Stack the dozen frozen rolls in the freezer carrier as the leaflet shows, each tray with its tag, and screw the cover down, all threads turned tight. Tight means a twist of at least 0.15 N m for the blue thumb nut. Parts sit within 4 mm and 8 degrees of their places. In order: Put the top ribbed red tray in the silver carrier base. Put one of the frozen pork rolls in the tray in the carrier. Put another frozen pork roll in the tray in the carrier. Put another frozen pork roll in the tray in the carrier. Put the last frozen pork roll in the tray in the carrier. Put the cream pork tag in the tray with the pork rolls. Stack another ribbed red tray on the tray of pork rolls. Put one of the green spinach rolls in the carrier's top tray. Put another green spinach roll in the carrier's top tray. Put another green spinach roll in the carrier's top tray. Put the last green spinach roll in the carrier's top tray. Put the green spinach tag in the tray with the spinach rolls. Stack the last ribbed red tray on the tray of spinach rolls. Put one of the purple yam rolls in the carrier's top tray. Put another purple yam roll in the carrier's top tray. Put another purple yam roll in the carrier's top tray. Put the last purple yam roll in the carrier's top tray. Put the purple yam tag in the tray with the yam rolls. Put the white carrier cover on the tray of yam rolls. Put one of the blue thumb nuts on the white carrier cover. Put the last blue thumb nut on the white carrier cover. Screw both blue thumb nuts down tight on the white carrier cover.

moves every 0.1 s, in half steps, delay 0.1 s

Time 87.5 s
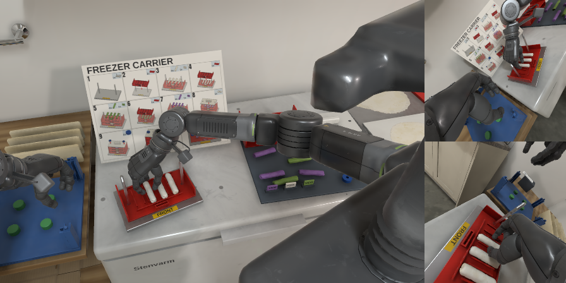C544 R456686398500600500411500455011t515529624i515564625m506545563r490541557l478542551e551629392 L417648364500600500476501403031t515476624i523430625m506430625r490460566l479461560e417594264

Rt500498500i500503500m500501503r500499504l500499504
R502496499t500497500m500497505r500500504l501499504
R502488499t500496501m500499504r500500504
R502462499i500502500m500500504l501499503
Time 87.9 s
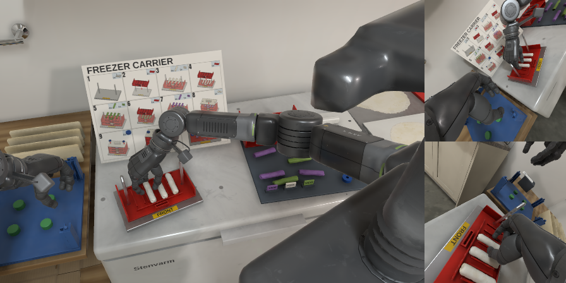C544 R456686398500600500411500455013t515527624i515566625m507544568r490540562l478540556e551628392 L417648364500600500476501403031t515476624i523430625m506430625r490460566l479461560e417594264

R504432499t500499500m500500502r500500502l500500502
R504402499t500501500m500500502r500500502e507450524
R507386500500502500500m500500502l500500501e511440527
R525384505500508500500m500500502
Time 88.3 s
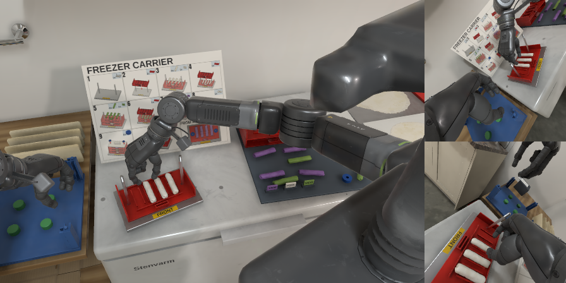C544 R456672398500600500411500455015t515526624i515568625m507544571r490540565l478540559e552623395 L417648364500600500476500403031t515476624i523430625m506430625r490460566l479461560e417594264

R549396513500516500500
R582428522500526500500m500500502
R605460528498534501500
R618488532497540499500m500500501e627492535
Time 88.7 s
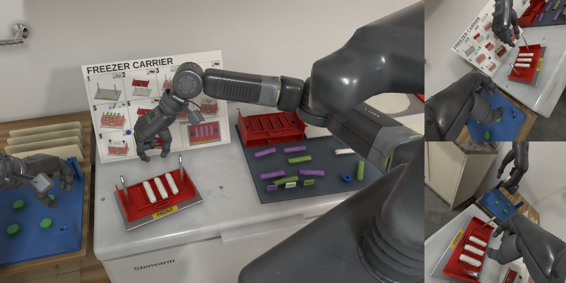C544 R467654401500600501406500467015t515526625i515568625m507544573r490540566l479539559e563614403 L417648364500600501476501403031t515476624i523430625m506430625r490460566l479461560e417594264

R620504533497542499500e626494524
R619512531499542498500
R618516529500540500500
R618516529499540498500
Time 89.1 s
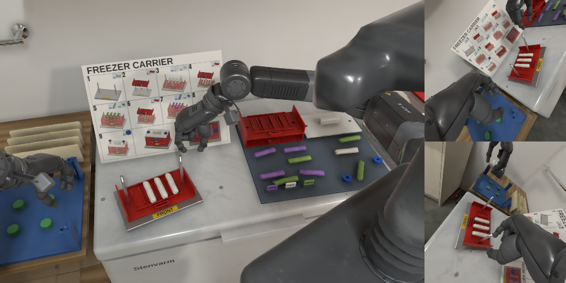C544 R491655408500600500400500495015t515526625i515568625m507544574r490540566l479539559e590613409 L418648364500600500476501403031t515476624i523430625m506430625r490460566l479461560e417594264

R618516532499540498500
R619516534500540500500
R619518534500540500500
R618516532499540498500e604486464
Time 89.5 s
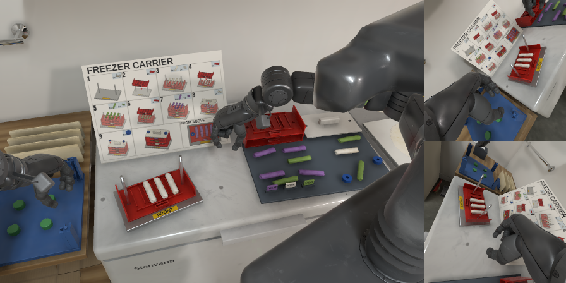C544 R514659414499600500403499523015t515526625i515568625m507544574r490540566l479539559e613614406 L418648364500600501476501403031t515476624i523430625m506430625r490460566l479461560e417594264

R618516532499540498500e602480458
R617516530500540500500
R619518531500540500500
R617516530500540500500
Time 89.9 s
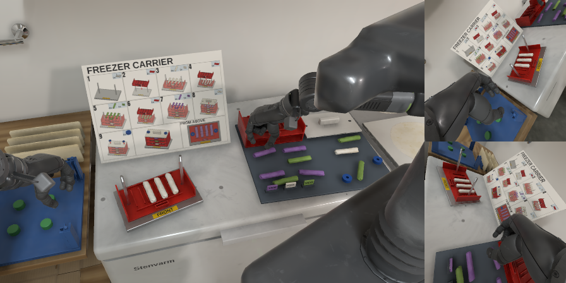C544 R537662421499600500413499549015t515526625i515568625m507544574r490540566l479539559e634611397 L418648364500600500476500403031t515476624i523430625m506430625r490460566l479461560e417594264

R618516532499540498500
R617516530499540498500
R618516532499540498500
R615516532502540499500
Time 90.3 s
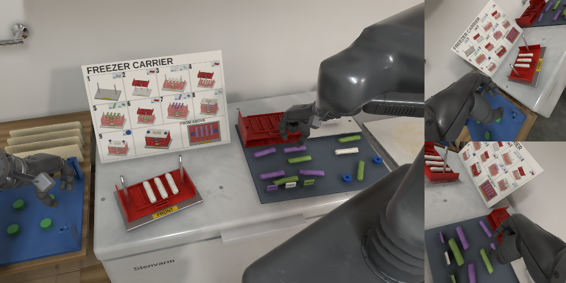C544 R561666427500600500430500571015t515526625i515568625m507544574r490540566l479539559e650606385 L418648364500600500476501403031t515476624i523430625m506430625r490460566l479461560e417594264

R618516532502540499500
R617516530500540500500
R618516532500542500500
R615518532500540500500
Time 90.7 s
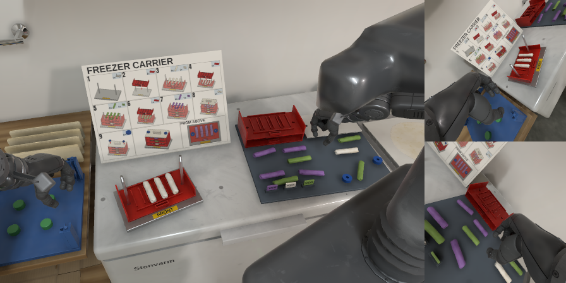C544 R584669433499600500452500588015t515526625i515568625m507544574r490540566l479539559e660599374 L418648364500600500476501403031t515476624i523430625m506430625r490460566l479461560e417594264

R616520533499540498500
R615524532499540498500e518486469
R608532529501538497500
R571542520502526499500
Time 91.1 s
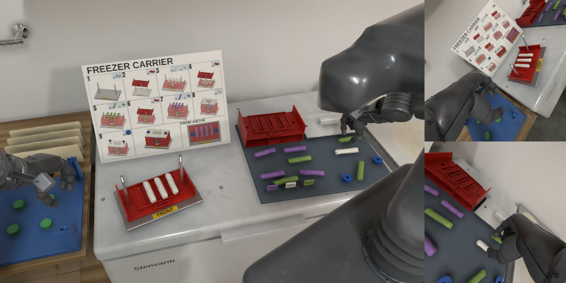C544 R607674440500600499478501597015t515526625i515568625m507544574r490540566l479539559e664594366 L418647364500600501476501403031t515476624i523430625m506430625r490460566l479461560e417594264

R537552509500514500500
R508538502
hold
R497500499
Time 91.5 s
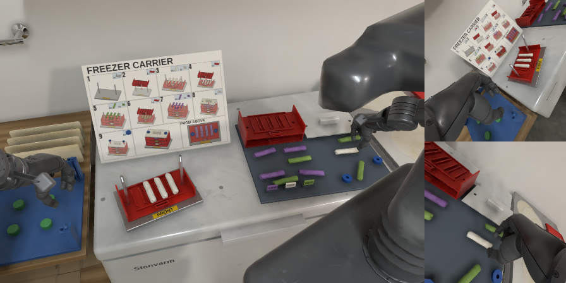C544 R614682442499600500487500599015t515526625i515568625m507544574r490540566l479539559e664595367 L418648364500600500476500403031t515476624i523430625m506430625r490460566l479461560e417594264

hold
hold
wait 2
R496498501
hold
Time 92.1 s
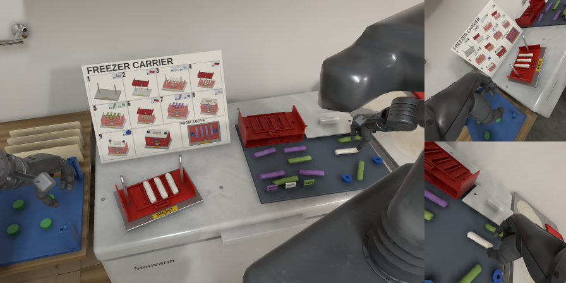C544 R614683442500600500487500599015t515526625i515568625m507544574r490540566l479539559e664595367 L418648364500600500476500403031t515476624i523430625m506430625r490460566l479461560e417594264

hold
hold
R499514498
R499530498
R500538500
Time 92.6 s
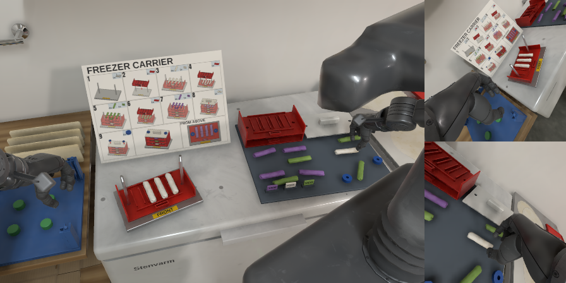C544 R614683442500600500487500599015t515526625i515568625m507544574r490540566l479539559e664596367 L418648364500600500476500403031t515476624i523430625m506430625r490460566l479461560e417594264

R498532501502498499500
R498518501
R499506498
hold
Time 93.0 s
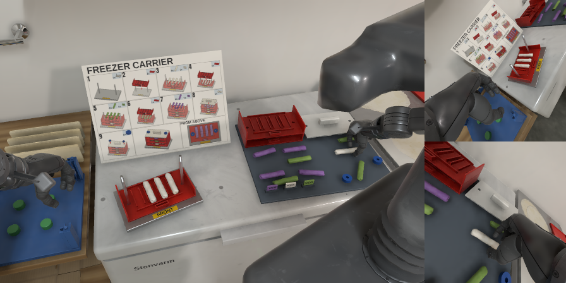C544 R614690442500600500486500599015t515526625i515568625m507544574r490540566l479539559e662598370 L418648364500600500476500403031t515476624i523430625m506430625r490460566l479461560e417594264

Rt500503500i500498500
R499498498t500506500i500493500
hold
Rt500505500i500496500
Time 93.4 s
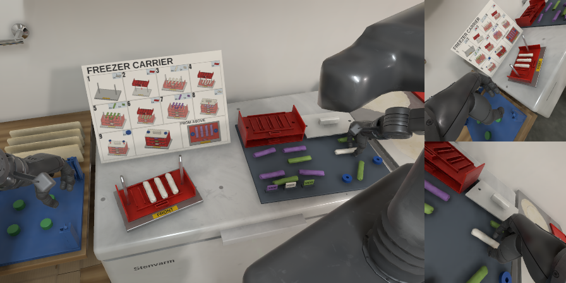C544 R614690442500600500486500599010t515530625i515564625m507544574r490540566l479539559e662598370 L418648364500600500476500403031t515476624i523430625m506430625r490460566l479461560e417594264

Rt500501500
Rt501505499i501496499m500500499
Rt501509497i501491497m500500497r500500497l500500497
Rl501500497
Rt500509497i501491497m500500497r500500497
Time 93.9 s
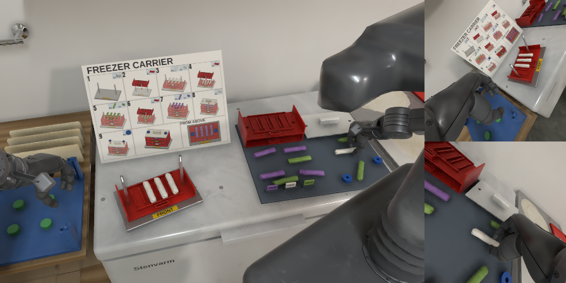C544 R614690442500600500486500599005t515533624i516561625m507544572r490540564l478539558e662598370 L418648364500600500476500403031t515476624i523430625m506430625r490460566l479461560e417594264

Ri501492498m500500497r500500497l501501498
Rm500500497l501500498
Rm500500497r500500497l500500498
Ri501492498m500500497r500500497l500500498
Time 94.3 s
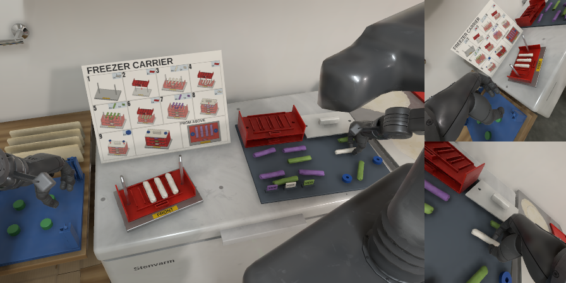C544 R614690442500600500486500599003t515534624i516560625m507544569r490540561l479540555e662598370 L418648364500600500476500403031t515476624i523430625m506430625r490460566l479461560e417594264

hold
Rt501507498m500500497r500501497l500501498
hold
R497482499m500500497l500501498
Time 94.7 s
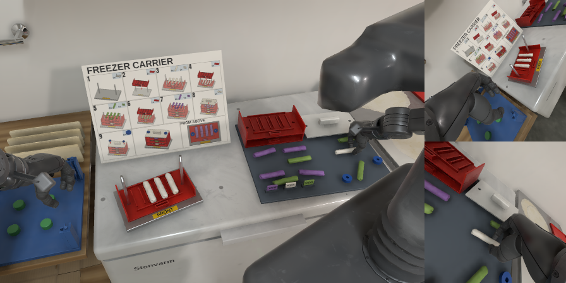C544 R614690442500600500486500599003t515534624i516560625m507544565r490541558l479540553e662598370 L418648364500600500476500403031t515476624i523430625m506430625r490460566l479461560e417594264

R496454498
R473438492500492500500m500501498r499501499l500501499
R435442481500478500500
R401456475500468500500
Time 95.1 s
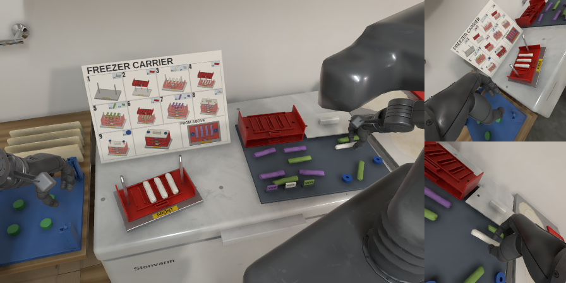C544 R610682441500600500483500598003t515534624i516560625m507545563r490542556l478541551e663596368 L418647364500600500476500403031t515476624i523430625m506430625r490460566l479461560e417594264

R387464472500464500500
R385472471500464500500
R383474470498462501500
R385476468500462500500
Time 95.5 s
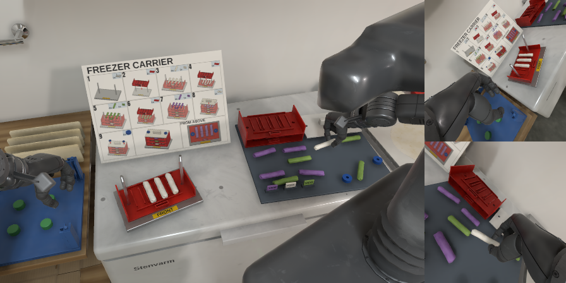C544 R588675436500600501459499591004t515534624i516560625m507545563r490542556l478542551e661598372 L418648364500600500476500403031t515476624i523430625m506430625r490460566l479461560e417594264

R386476470500462500500
R383476470500462500500
R385476471498462501500
R386476470498464501500e441528556
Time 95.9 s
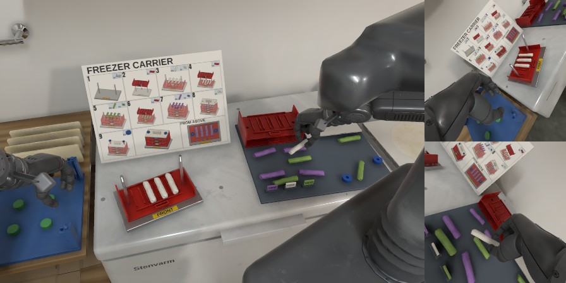C544 R566671430500600500437500578004t515534624i516560625m507545563r490542556l478542551e654604381 L418648364500600500476500403031t515476624i523430625m506430625r490460566l479461560e417594264

R385476468500464500500e435522558
R385474468500462500500
R385474468501462502500
R388476469501462502500
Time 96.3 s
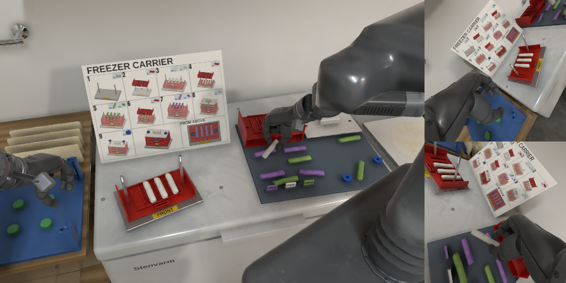C544 R543666424500600500419500559004t515534624i516560625m507545563r490542556l478542551e641609393 L418648364500600500476500403031t515476624i523430625m506430625r490460566l479461560e417594264

R386476470501462502500
R386476470500462500500
R386474470500464500500e400502541
R387474467500464500500e394498535
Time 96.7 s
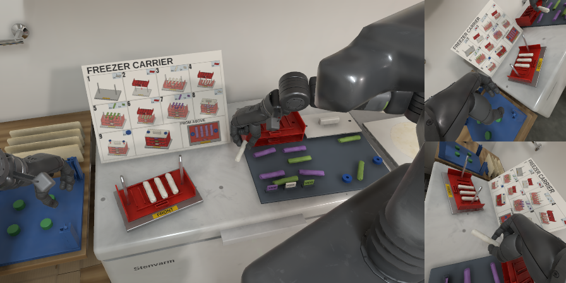C544 R520662418500600500407500536004t515534624i516560625m507545563r490542556l478542551e624613402 L418648364500600500476500403031t515476624i523430625m506430625r490460566l479461560e417594264

R388474469501464502500e395498527
R387474467499462503500e388500520
R389474471501462502500e388496512
R388476469500464500500
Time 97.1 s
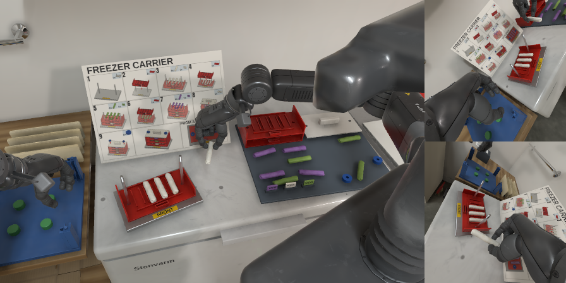C544 R497657412500600500401500511004t515534624i516560625m507545563r490542556l478542551e602612408 L418648364500600500476500403031t515476624i523430625m506430625r490460566l479461560e417594264

R391476470500464500500
R388476469499462503500
R388476469501462502500
R388482469501464502500
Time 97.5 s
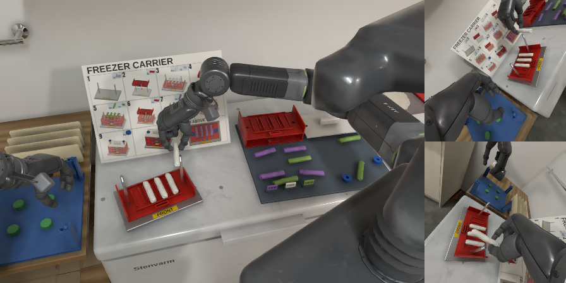C544 R474653406500600499401500485004t515534624i516560625m507545563r490542556l478542551e578612408 L417648364500600500476500403031t515476624i523430625m506430625r490460566l479461560e417594264

R388492469501464502500
R397518472501466502500
R412550477501470502500e380506429
R441582484501480502500e410512437
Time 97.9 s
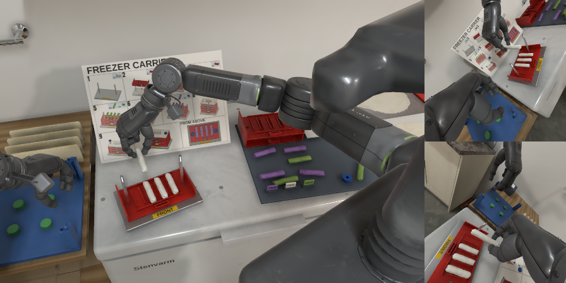C544 R452654401501600500408500462004t515534624i516560625m507545563r490542556l478542551e552611398 L417648364500600500476501403031t515476624i523430625m506430625r490460566l479461560e417594264

R471604493501490502500e446522455
R496612501e472538468
R505604504e481544472
R506582501
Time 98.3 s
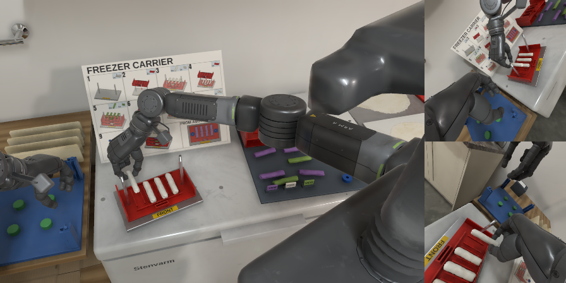C544 R446674399500600499411500455004t515534624i516560625m507545563r490542556l478542551e539615388 L417648364500600500476500403031t515476624i523430625m506430625r490460566l479461560e417594264

R504558499
R504532499
R504512499
R504502499
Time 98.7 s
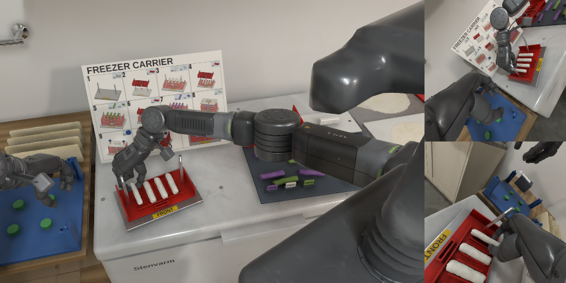C544 R446685399500600500411500455004t515534624i516560625m507545563r490542556l478542551e536622384 L417648364500600501476501403031t515476624i523430625m506430625r490460566l479461560e417594264

hold
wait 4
R508496497
hold
hold
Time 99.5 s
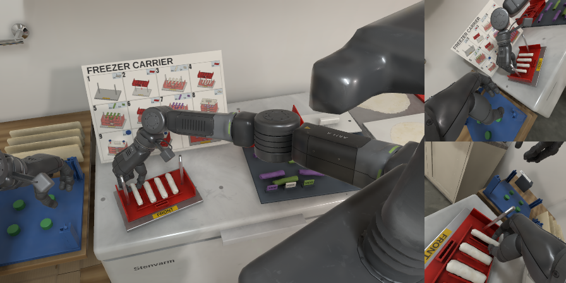C544 R446685399500600500411500455004t515534624i516560625m507545563r490542556l478542551e537622384 L417648364500600500476501403031t515476624i523430625m506430625r490460566l479461560e417594264

Rt502507498i501492497r500501499
hold
hold
R503500498
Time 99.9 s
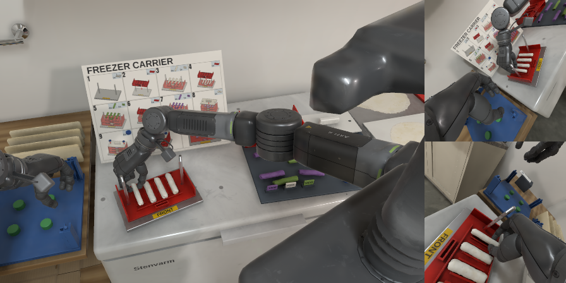C544 R446685399500600500410500455004t516534624i516559625m507545563r490542556l478542551e537622385 L417648364500600500476501403031t515476624i523430625m506430625r490460566l479461560e417594264

R505502497t501506498i501494498
R505502497t500503499i500497499
Rt500499500i500501500
Rt500499500i500501500
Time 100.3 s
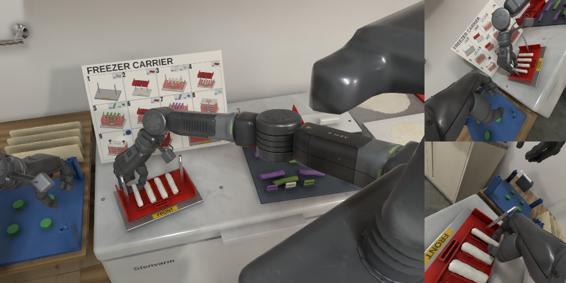C544 R447686399500600500410500455004t516533624i516559625m507545563r490543556l478542551e538623385 L417648364500600500476501403031t515476624i523430625m506430625r490460566l479461560e417594264

Rt500498500i500502500
Rt500498500i500502500
Rt500498500
hold
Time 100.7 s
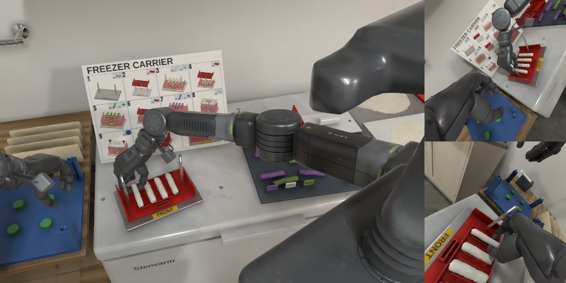C544 R447686399500600500410500455008t516531624i516562625m507545563r490543556l478542551e538623385 L417648364500600500476501403031t515476624i523430625m506430625r490460566l479461560e417594264

Rt500498500i500502500m500499504r500499504l501498502
R503494498t500497500i500504500l501497503
R503490498t499497500m499499508r500498507l500498505
R504472499m499500504l500499504
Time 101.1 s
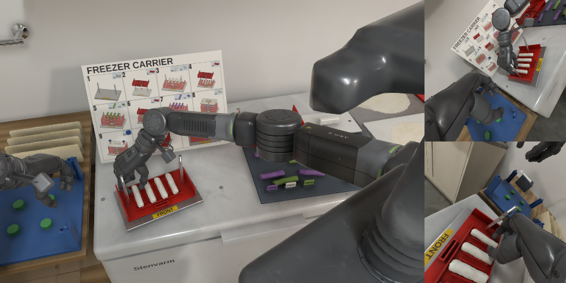C544 R447686399500600500410500455011t516529624i516564625m507544565r490542558l479540553e538623385 L417648364500600500476501403031t515476624i523430625m506430625r490460566l479461560e417594264

R504452499m499501504r500499505
R520438501500508500500m500500502r500500502l501500502
R540440502500518500500i499500500m500500502r500500502
R558444504500526500500m500500502r500500502l501500502
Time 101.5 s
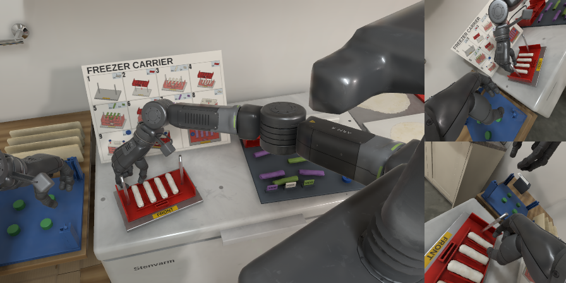C544 R447678399500600500410500457014t515527624i516567625m506545570r490540564l478539557e541619389 L417648364500600500476501403031t515476624i523430625m506430625r490460566l479461560e417594264

R569444502500532500500m500500502l500500502e595456564
R575444500500534500500m500500502
R578446501498536501500
R578448501497536499500m500500502
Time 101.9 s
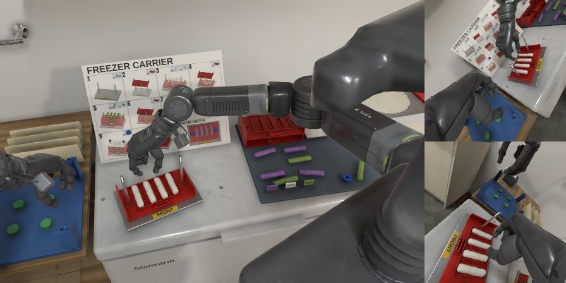C544 R460668400500600501403500476014t515527624i515567625m506544573r490540566l479539559e560611402 L418648364500600500476501403031t515476624i523430625m506430625r490460566l479461560e417594264

R575450500497536499500
R572450503499534498500
R562458502499528498500e554462512
R544470502499520498500e540472507
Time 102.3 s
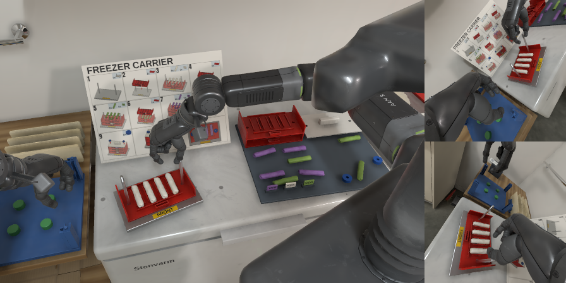C544 R474658400500600501400500500014t515527624i515567625m506544574r490540566l478539559e577603408 L417648364500600500476501403031t515476624i523430625m506430625r490460566l479461560e417594264

R523484499e521486503
R509494499500504500500e506498501
hold
hold
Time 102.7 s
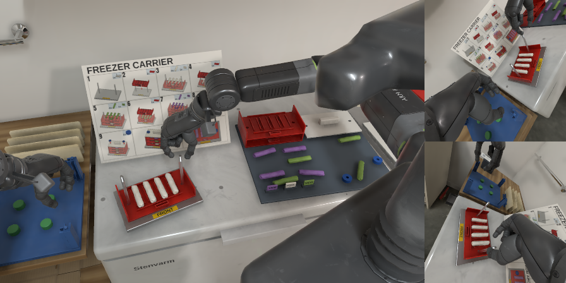C544 R480654400500600500400500510014t515527624i515567625m506544574r490540566l478539559e582599409 L417648364500600500476500403031t515476624i523430625m506430625r490460566l479461560e417594264

hold
Rt500498501i500503501m500500502
Rt500488502i501512502m499502515
Rt500475502i504527502m498519539
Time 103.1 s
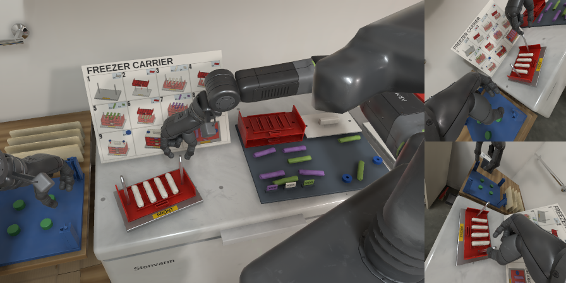C544 R480654400500600500400500510015t515526624i515568625m506544575r490540566l478539559e582599409 L417648364500600500476501403031t515476624i523430625m506430625r490460566l479461560e417594264

Rt500467499i504531499m497542547
Rt500472497i504524497m499553535
Ri506514497m502546514
Rm503527501
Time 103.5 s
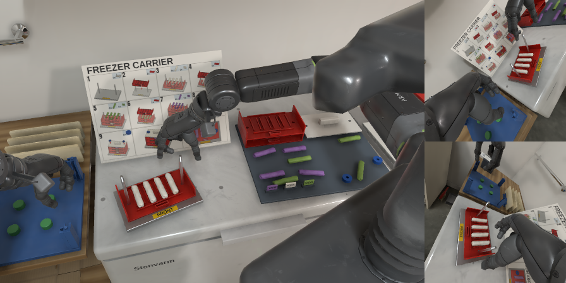C544 R480654400500600500400500510080t515495625i519600626m504579624r490540566l478539559e582599409 L417648364500600500476501403031t515476624i523430625m506430625r490460566l479461560e417594264

Rm502512499
hold
hold
hold
hold
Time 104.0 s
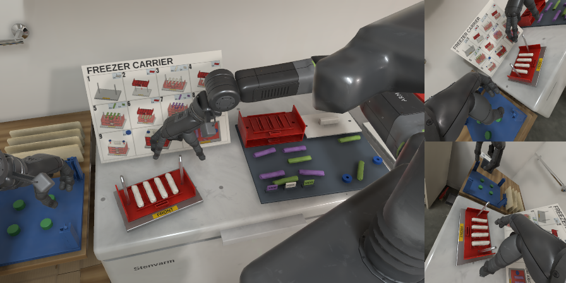C544 R480654400500600500400500510096t515488623i524606624m506606625r490540566l478539559e582599409 L417648364500600500476501403031t515476624i523430625m506430625r490460566l479461560e417594264

hold
R514488500500506500500t500502501i500494501m500497500
R528478503500512500500t500507501i500489501m500491500
R543480503500520500500t500511501i500486501m500488500
R554490502500524500500t500513501i500488500m500488500
R562502502500528500500i500488500m500488500
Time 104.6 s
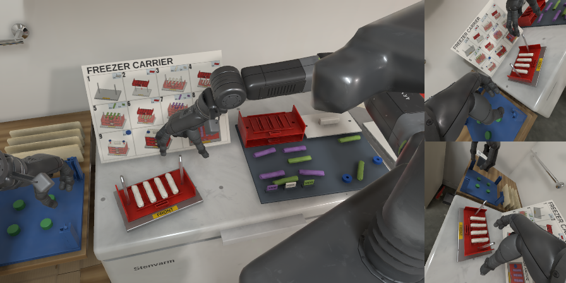C544 R484651401500600500401500517089t515493624i524595625m506598625r490540566l478539559e586598410 L417648364500600500476501403031t515476624i523430625m506430625r490460566l479461560e417594264

R564508503500530500500i500488500m500488500
R564514503500530500500t500503498i500488500m500488500e555502499
R567518503500530500500t500508499i500488500m500488500e551500497
R567518503500530500500t500510500i500488500m500488500e550506496
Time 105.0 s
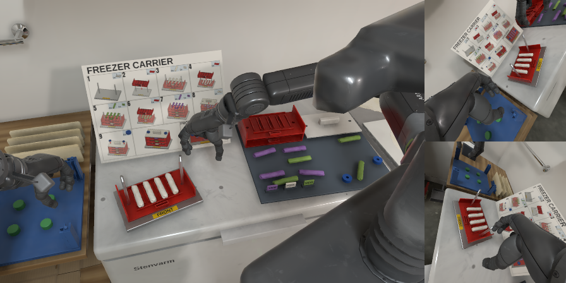C544 R496653401500600500407500536064t515504625i524580625m506584625r490540566l478539559e596598410 L418648364500600500476501403031t515476624i523430625m506430625r490460566l479461560e417594264

R567520503499532498500t500511500i500488500m500488500e547510495
R566518502499532498500t500511500i500488500m500488500
R566520502500530500500t500511500i500494500m500489500
R567518503500530500500t500511500i500495500m500495500
